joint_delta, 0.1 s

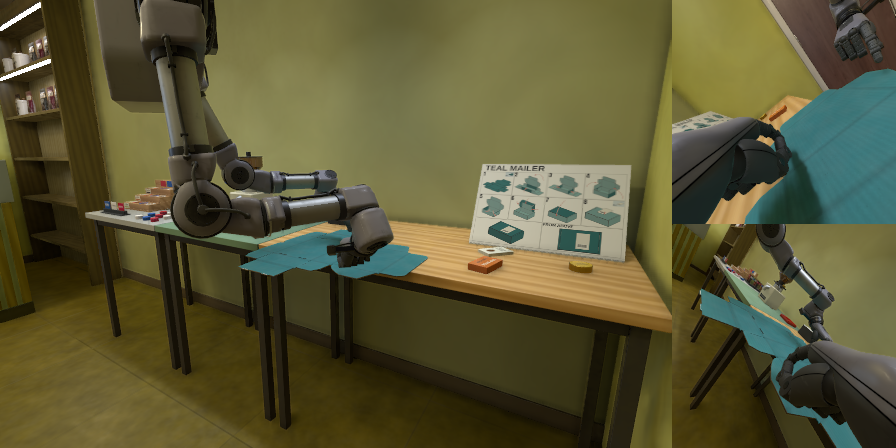R joints -4 8 97 63 -80 -81, 385 -147 798, 9 32 -94, 20 92 33, 0, tips 33 78 95, 26 110 121, 5 40 64, -11 38 59, -27 36 54. L joints 19 1 70 55 -64 -74, 556 119 802, 18 -29 -94, -47 81 -34, 0, tips 33 -78 94, 26 -110 122, 5 -41 64, -11 -37 59, -27 -36 54. Torso joints 692. Base. Camera 34 -906 1110, 38 90 -21, 92 -39 -2

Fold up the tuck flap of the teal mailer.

R481550486578601507500t500500500i500500500m500500500r500500500l500500501 L464463525502489461500t500500500i500500500m500500500r500500500l500500501 B500500500
